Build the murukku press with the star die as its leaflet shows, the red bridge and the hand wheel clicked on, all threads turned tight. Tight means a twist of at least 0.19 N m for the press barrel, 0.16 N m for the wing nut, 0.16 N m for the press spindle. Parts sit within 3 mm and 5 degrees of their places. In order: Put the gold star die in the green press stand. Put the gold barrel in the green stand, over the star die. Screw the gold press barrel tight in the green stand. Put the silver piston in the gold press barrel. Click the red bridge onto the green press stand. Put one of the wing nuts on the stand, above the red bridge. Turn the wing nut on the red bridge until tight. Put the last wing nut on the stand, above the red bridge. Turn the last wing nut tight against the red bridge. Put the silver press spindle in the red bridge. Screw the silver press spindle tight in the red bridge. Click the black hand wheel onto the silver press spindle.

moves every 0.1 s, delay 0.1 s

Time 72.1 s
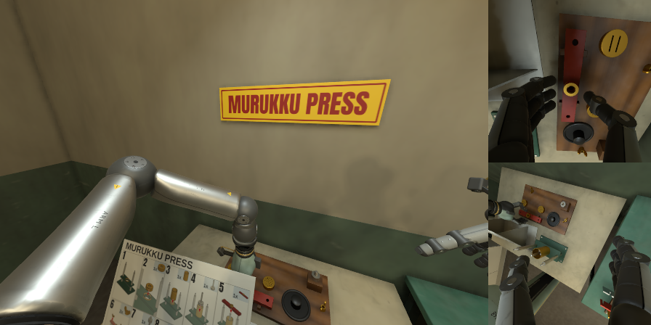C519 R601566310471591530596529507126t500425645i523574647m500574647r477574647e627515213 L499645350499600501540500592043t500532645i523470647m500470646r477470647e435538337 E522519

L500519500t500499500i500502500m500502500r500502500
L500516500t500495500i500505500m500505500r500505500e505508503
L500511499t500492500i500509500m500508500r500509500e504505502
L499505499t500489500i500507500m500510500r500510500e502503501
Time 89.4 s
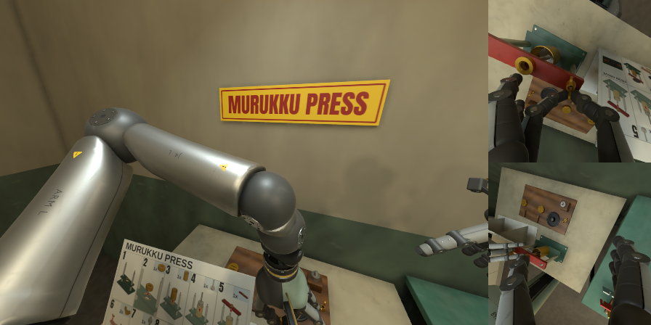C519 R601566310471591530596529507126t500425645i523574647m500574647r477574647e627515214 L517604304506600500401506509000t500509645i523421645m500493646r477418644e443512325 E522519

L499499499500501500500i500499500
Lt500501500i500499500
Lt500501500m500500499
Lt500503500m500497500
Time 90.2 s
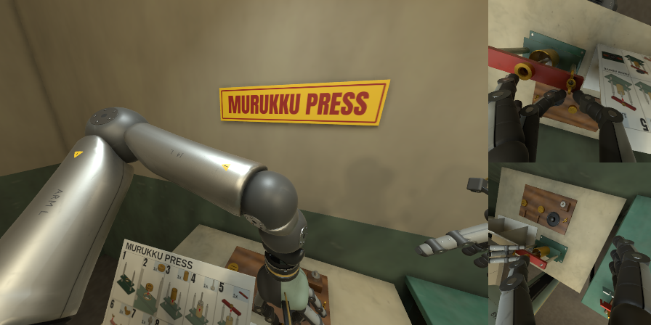C519 R601566310471591530596529507126t500425645i523574647m500574647r477574647e627515214 L518603304506600499401506516011t500515645i523414641m500486646r477412641e443512324 E522519

Li500489492
L500500500t500502500m500498500r500496496
L506499500500500501500t500505500i500495496m500495500
L512499501500500502500t500508500m500492500r500496497
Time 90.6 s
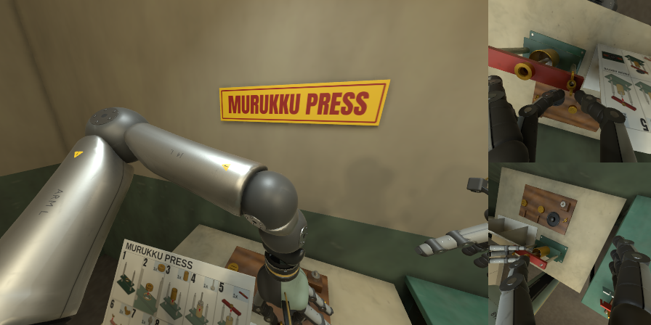C519 R601566310471591530596529507126t500425645i523574647m500574647r477574647e627515214 L518604304506600499401506516014t500517645i523399631m500485646r477403634e444512324 E522519

L517499500501498503500t500509500m500491500
L518500498501496503500t500507500e527495495
L517500493500495502500m500496500r500496496e525496494
L514499489500495502500
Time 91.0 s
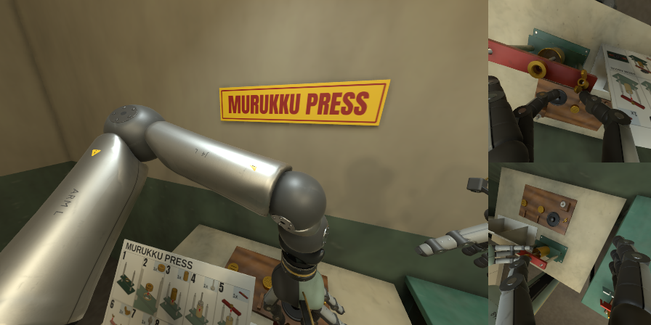C519 R601566310471591530596529507126t500425645i523574647m500574647r477574647e627515214 L524604304502600500401502513032t500525645i523398630m500476647r477401632e453510323 E522519

L508499486500495501500r500496496
L502499485501495500500r500498498
L494500486500496499500
L488500489500496499500
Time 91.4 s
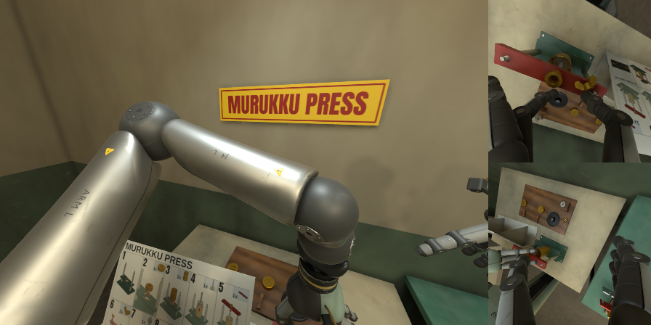C519 R601566310471591530596529507126t500425645i523574647m500574647r477574647e627515214 L529603299500600501400500505035t500527645i523398630m500474647r477401633e460509321 E522519

L484501489499496500500t500501500
L481501491499497501500m500506499r500498498
L481501497499497501500m500512499
L482501503498498501500m500519498
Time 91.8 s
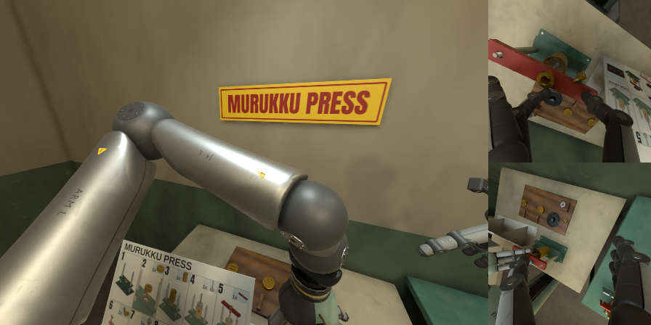C519 R601566309471591530596529507126t500425645i523574647m500574647r477574647e626515212 L524603297501600502400501497050t500528645i523398630m500460648r477403634e456509321 E522519

L489500513499497500500m500510499
L496500518499496500500m500501500
L503500518500495500500m500498500
L508500514500496500500e506499499
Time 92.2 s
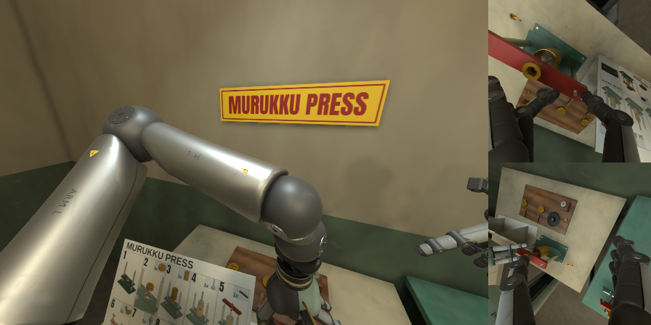C519 R601566310471591530596529507126t500425645i523574647m500574647r477574647e627515214 L520604302501600500400501491034t500528645i523398629m500476647r477404635e451511324 E522519

L512500507500498500500
L514499502
L514499496
L512499491
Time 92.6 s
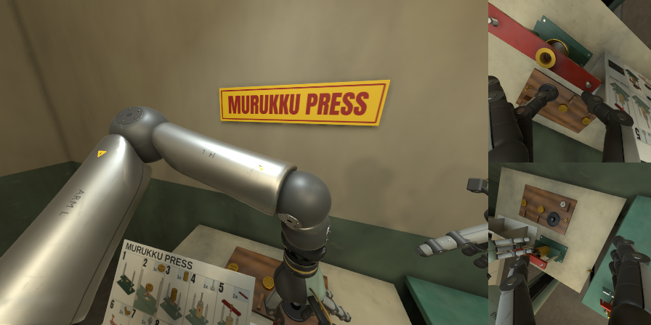C519 R601566310471591530596529507126t500425645i523574647m500574647r477574647e627515214 L525604306500600500401500487036t500528645i523398630m500474647r477404635e454511324 E522519

L507500487
L502500485
L496500484
L491499485
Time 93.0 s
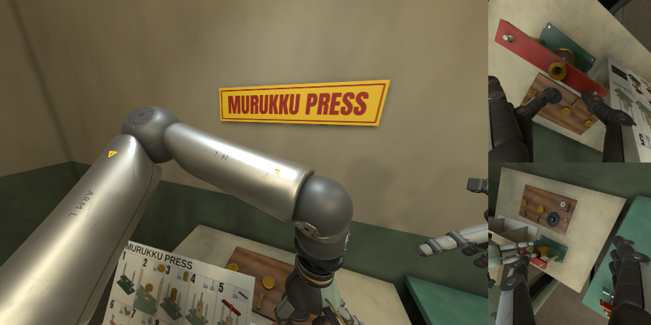C519 R601566310471591530596529507126t500425645i523574647m500574647r477574647e627515214 L529604301500600500401500487036t500528645i523398629m500474647r477404635e459511323 E522519

L487499490
L484500495
L483500501
L484499506
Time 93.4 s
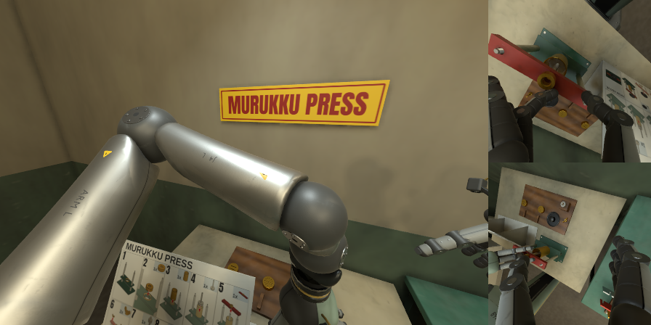C519 R601566310471591530596529507126t500425645i523574647m500574647r477574647e627515214 L524604297501600500401501487036t500528645i523398630m500474647r477404635e457511323 E522519

L488500511
L493500514e492500500
L500500515
L505499514
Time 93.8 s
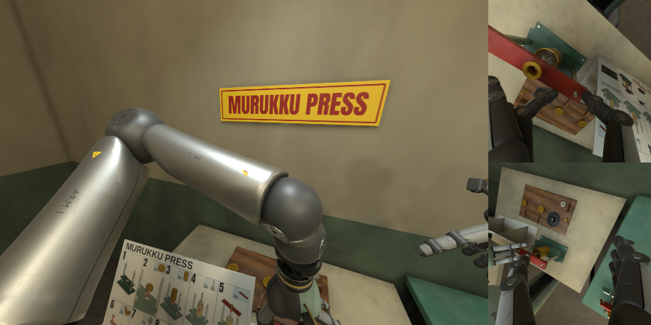C519 R601566310471591530596529507126t500425645i523574647m500574647r477574647e627515214 L520604302501600500401501487036t500528645i523398629m500474647r477404635e451512324 E522519

L510499510
L513500506
L514500499
L513499494
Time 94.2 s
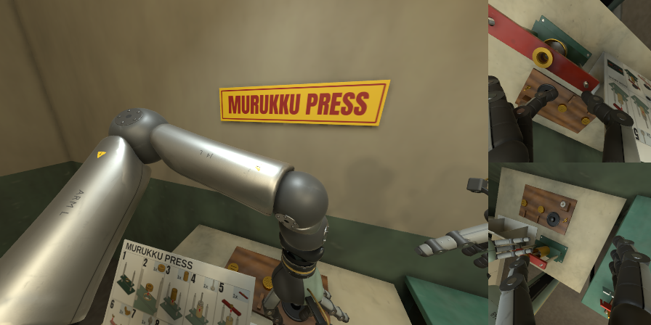C519 R601566310471591530596529507126t500425645i523574647m500574647r477574647e627515214 L524604306500600500401500487036t500528645i523398629m500474647r477404635e454512324 E522519

L510499489
L506499485
L500500484
L494500484
